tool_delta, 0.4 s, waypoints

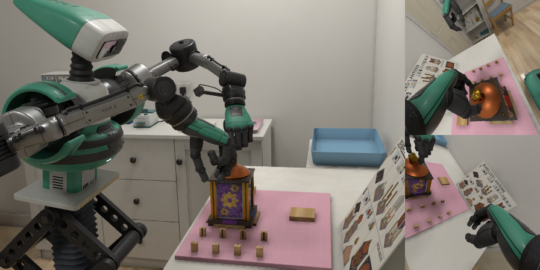R 6 324 973, 1 100 1, 96 -1 29, 16, tips 15 31 125, 24 62 125, 6 63 126, -10 40 66, -22 39 60. L 69 377 1308, -2 100 1, -6 -1 100, 28, tips 15 -17 124, 15 -76 125, 7 -43 74, -10 -40 66, -21 -39 59. Base. Camera 585, -1 24 97, 100 4 0

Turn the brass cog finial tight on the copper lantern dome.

R500500500500500500501t500500500m500500500r500500500l500500500 L501500499501500430499t500500500i499500501m500500500r500500500l500500500 B500500500
